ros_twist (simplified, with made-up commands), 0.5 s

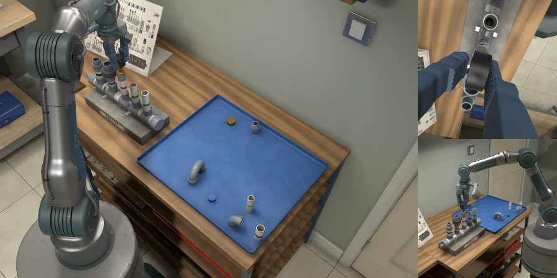R 488 335 276, 0 0 -100, -100 0 0, 27. Base. Camera -138 -607 1209, 48 40 -78, 65 -76 1

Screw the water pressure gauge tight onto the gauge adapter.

twist: {linear: {x: 0.001, y: 0.001, z: -0.007}, angular: {x: 0.00, y: 0.00, z: 0.00}}
gripper: {position: 0.012}
cmd_vel: {linear: {x: 0.000, y: 0.000}, angular: {z: 0.000}}
